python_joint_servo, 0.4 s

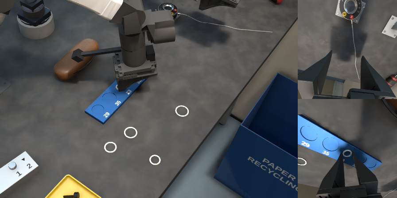R joints 41 27 92 54 88 -2, 334 -55 24, 6 10 -99, -69 73 3, 26. L joints 0 28 73 82 90 3, 399 296 109, -5 -1 -100, -4 100 0, 75. Camera 665 -558 747, -27 55 -79, 85 52 8
right.servo_j([0.719, 0.475, 1.611, 0.942, 1.537, -0.034])
right.gripper.move(0.026)
left.servo_j([0.001, 0.483, 1.281, 1.427, 1.564, 0.045])
left.gripper.move(0.075)

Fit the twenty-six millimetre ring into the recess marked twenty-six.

right.servo_j([0.733, 0.475, 1.610, 0.942, 1.538, -0.021])
